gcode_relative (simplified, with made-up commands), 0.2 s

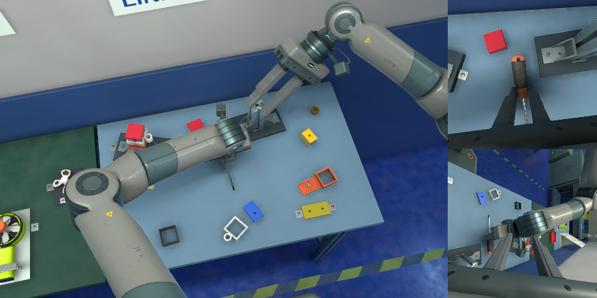R 635 48 296, -25 73 -63, 10 67 74, 47. L 655 138 17, 25 2 -97, 9 -100 0, 25. Base. Camera 154 213 1123, 43 -7 -90, -22 -98 -3

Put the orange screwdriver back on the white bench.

T2 G91 G1 X0.0 Y0.0 Z0.0 A0.0 B0.0 C0.0 S0.5
